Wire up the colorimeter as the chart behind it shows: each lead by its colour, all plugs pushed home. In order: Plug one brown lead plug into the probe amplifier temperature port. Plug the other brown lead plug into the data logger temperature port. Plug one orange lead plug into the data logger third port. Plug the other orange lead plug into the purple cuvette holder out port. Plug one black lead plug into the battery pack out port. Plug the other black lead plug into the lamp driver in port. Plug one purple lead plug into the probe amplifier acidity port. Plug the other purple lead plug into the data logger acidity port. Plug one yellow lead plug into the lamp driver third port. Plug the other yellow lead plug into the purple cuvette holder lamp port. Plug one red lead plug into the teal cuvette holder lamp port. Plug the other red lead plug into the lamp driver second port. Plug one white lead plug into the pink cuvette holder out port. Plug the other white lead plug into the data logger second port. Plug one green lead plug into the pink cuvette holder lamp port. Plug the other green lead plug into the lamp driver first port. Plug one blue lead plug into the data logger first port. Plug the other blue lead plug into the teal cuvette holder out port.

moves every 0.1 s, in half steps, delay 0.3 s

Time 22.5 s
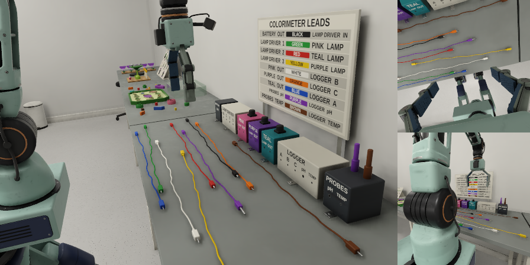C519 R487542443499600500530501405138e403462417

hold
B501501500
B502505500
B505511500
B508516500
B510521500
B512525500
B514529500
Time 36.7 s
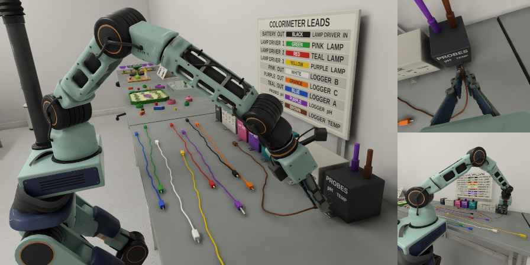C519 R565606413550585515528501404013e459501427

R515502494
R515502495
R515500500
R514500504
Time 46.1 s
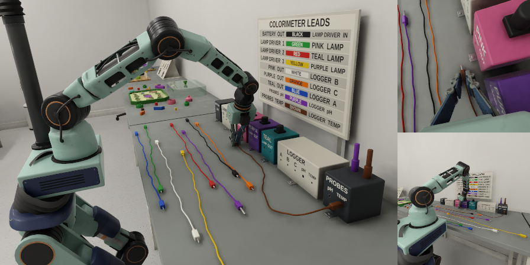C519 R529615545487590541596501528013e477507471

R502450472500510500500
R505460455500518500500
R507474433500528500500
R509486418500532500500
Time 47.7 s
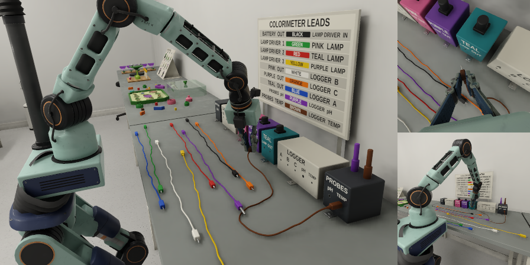C519 R537599491520590538589501453013e454484448

R525494415500538500500
R526496417500536500500
R526496417498536501500
R526500419498534501500
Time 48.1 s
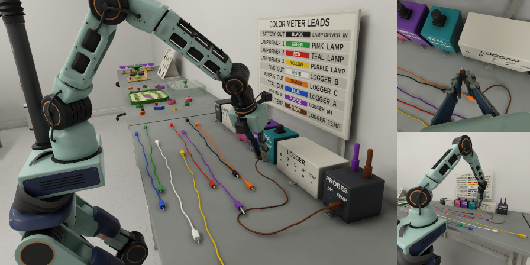C519 R543599471529591531572501430013e452483446

R526504434499530498500
R526512446499528498500
R526520461500522500500
R526524474500518500500
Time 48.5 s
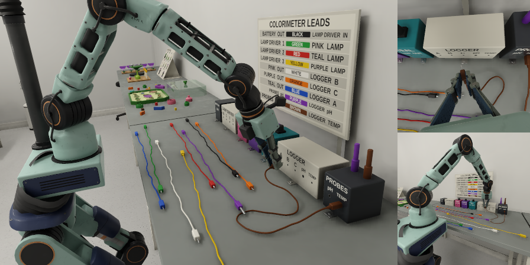C519 R548598456535591523553501415013e452483445

R523524481498516501500
R521520486498512499500
R514514490499508498500
R508508491500506500500
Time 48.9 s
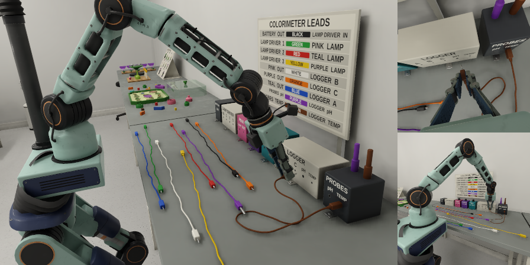C519 R554602444539591516535502406013e456487444

hold
hold
hold
hold
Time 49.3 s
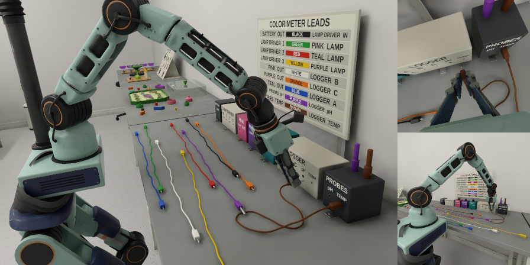C519 R558605442540591513528501404013e459490445

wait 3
R506502498
R511504495
R515504494
R517504493
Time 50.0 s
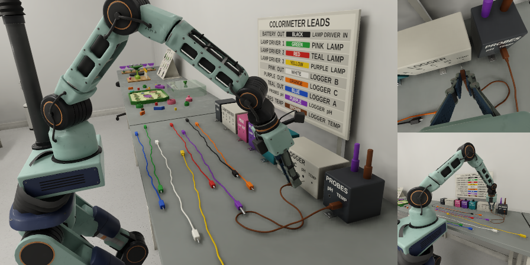C519 R558605442540591512528501404013e459490445

R516502497
R517500501499500498500
R518500505
R520500505
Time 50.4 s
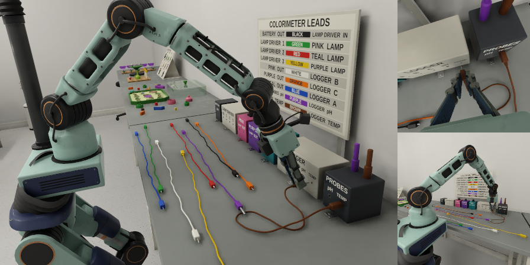C519 R561606440540591512528501404013e462492445

R525498507
R528498509
R530498510
R530500510
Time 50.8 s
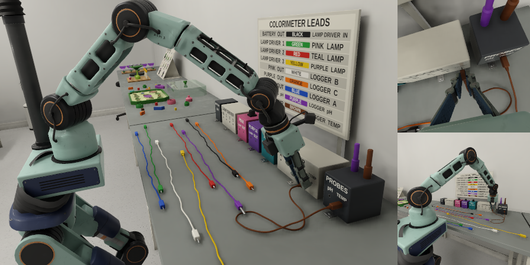C519 R565606441540591512528501404013e464494446

hold
hold
R511500503
R500500500
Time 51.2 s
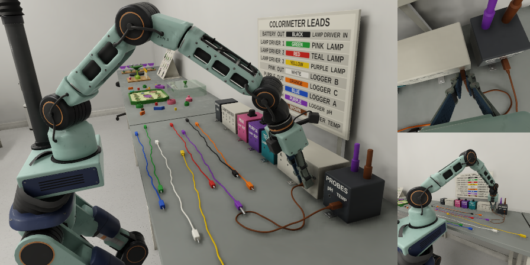C519 R566606441539591512528501404013e466496447

R498498501
R498498501502500499517
hold
hold
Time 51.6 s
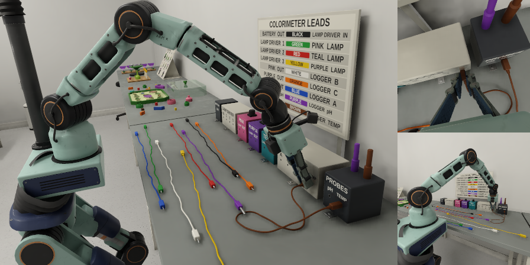C519 R566606441540591512528501404013e465495446

hold
hold
hold
hold
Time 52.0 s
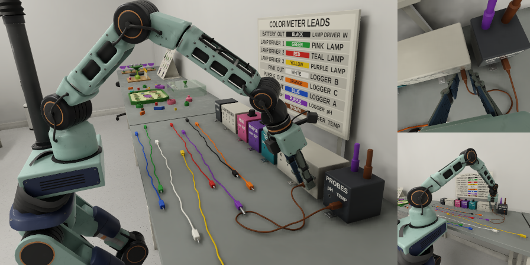C519 R566606442540591513528501404030e465495446

R496492499
R491482498
R482466497
R476454495500504500500
R470452498500510500500
R470464503500518500500
